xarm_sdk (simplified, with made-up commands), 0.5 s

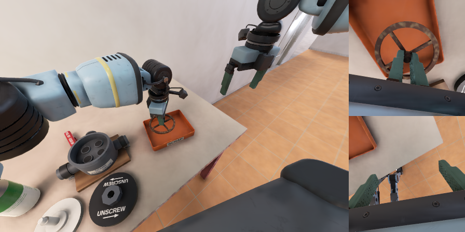R 469 -337 250, 0 0 -100, 0 -100 0, 110. L 543 -77 92, 0 0 -100, -90 44 0, 13. Base. Camera 213 -25 463, 66 -22 -72, -31 -95 0
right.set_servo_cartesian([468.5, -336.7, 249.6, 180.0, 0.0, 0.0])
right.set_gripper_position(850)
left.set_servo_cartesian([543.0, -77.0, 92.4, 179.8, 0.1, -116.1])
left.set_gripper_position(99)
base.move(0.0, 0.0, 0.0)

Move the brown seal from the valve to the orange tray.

right.set_servo_cartesian([468.6, -336.5, 249.9, 180.0, 0.0, 0.0])
left.set_servo_cartesian([543.5, -77.8, 73.8, 180.0, 0.0, -116.1])
left.set_gripper_position(2)
